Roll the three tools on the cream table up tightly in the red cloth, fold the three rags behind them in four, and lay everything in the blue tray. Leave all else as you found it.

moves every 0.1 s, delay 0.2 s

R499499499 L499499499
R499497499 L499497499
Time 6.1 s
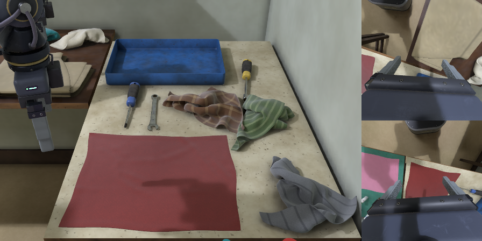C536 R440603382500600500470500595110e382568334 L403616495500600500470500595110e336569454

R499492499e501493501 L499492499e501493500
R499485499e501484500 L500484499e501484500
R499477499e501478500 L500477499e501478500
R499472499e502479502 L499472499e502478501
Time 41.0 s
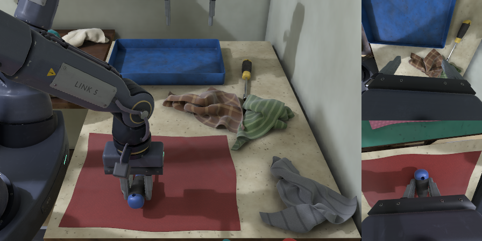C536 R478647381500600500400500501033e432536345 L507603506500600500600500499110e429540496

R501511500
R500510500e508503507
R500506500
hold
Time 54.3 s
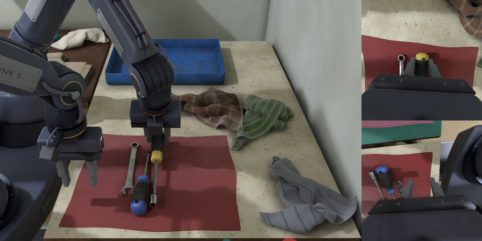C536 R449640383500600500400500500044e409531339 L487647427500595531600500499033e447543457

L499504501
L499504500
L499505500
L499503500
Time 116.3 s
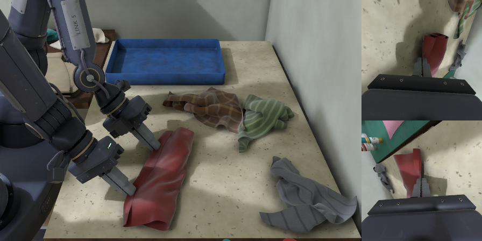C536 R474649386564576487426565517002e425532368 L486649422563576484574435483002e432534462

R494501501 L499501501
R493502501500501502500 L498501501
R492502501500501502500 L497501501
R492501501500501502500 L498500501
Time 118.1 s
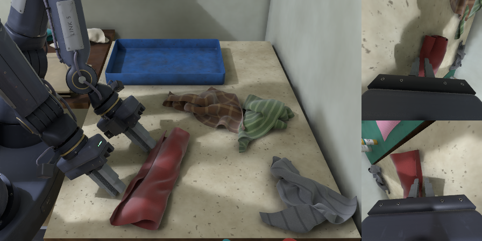C536 R467649387560579486423561518014e421530367 L482649423564575486573434484014e431534462

R496493501500500502500 L495493501501500502500
R496493501500500502500 L496492501501500502500
R496493501500500502500 L496493500
R497493501 L496493500500500501500
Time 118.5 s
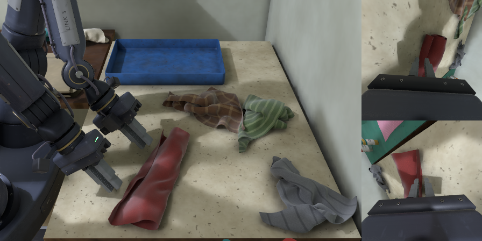C536 R465647388558580486422560518014e418529363 L480646424563576486574435483014e426532464

R498495501501500501500
L498498500500500501500
hold
hold
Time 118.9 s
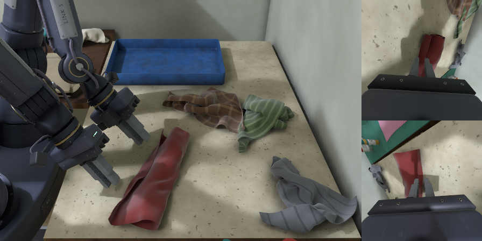C536 R465644388556582487421558518014e416529360 L479644424562577486575436483014e424531465

R500498499500500501540 L500498500500500501540
R501497499500501502540 L501496500501500503540
R504494499501501505540 L503494500502500506540e488496499
R505491498502501508540 L504492500502500508540
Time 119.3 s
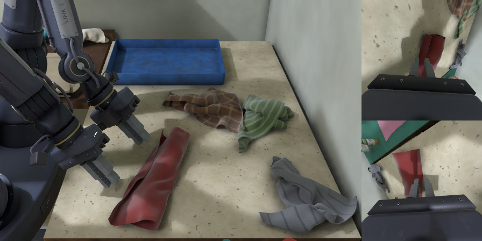C536 R465644388555582487420557518014e416529359 L479644424561578486576438483014e422530466

R507489498502501509540 L506489498502501509540
R507489498502500509540 L506488498502501510540
R508489499503500510540 L507489498503501512539
R509489498503501511527 L506490498503501513500
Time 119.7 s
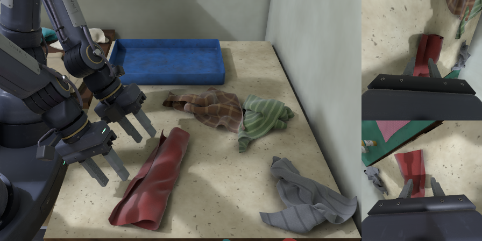C536 R467641387546588488415548521061e414529351 L481640423552585488583447481048e419530468

R511491498503501512500 L508492498503501514500
R512494498503500512500 L509495498503501514500
R512498497503500512500 L510498498503501514500
R513499496503500512500 L511499498503501514500
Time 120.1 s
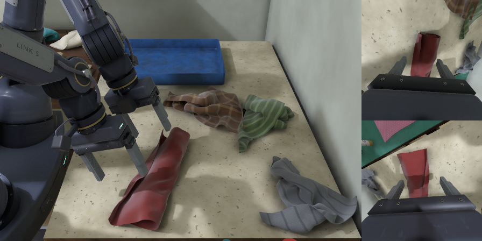C536 R472637387531595492408532524095e415530347 L485637423535593492591464478080e425532472

R513500497503500512500 L512500498503501513500
R513500497503500512500 L512500498503501513500
R512500497503501511500 L512500499503500513500
R511500497502501509500 L510500499503500511500
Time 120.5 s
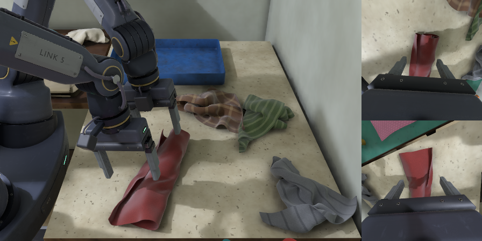C536 R477637385514599496404515525095e422532347 L490637422516599496596483476080e436536470

R508499498502500507500 L507500499502500508500
R505500499501500505500 L504500500501500505500
R502499500 L502499500
R500500500500500501500
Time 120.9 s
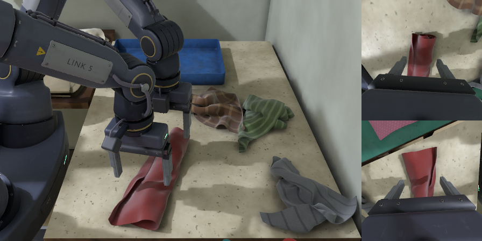C536 R482637384502600499403502526095e428534347 L494637421502600499597498475080e442540468

L500499500500500500500
hold
R499499500500500500485 L499500500500500500483
L499500500
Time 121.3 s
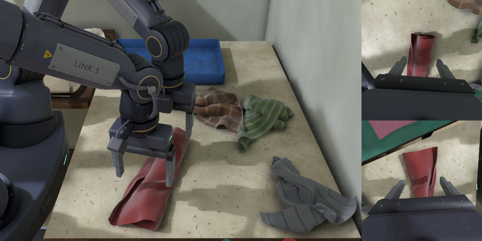C536 R482637384500600500403500526095e429534347 L494637421500600499597500475080e443540467

R500500500 L500501501
R502503500 L501502501
R504505500 L502505501
R505506500 L503507500501501500500
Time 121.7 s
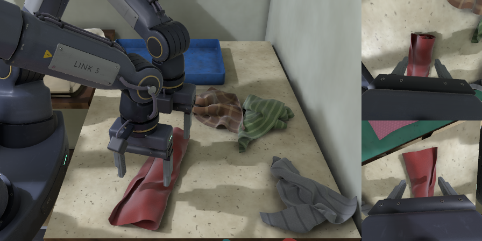C536 R482637384500600500403500526080e429535348 L494637421500600500597500475063e443541467

R505507500 L503508500
R505508500 L503508500
R504508501 L503509500
R502510501 L501510501
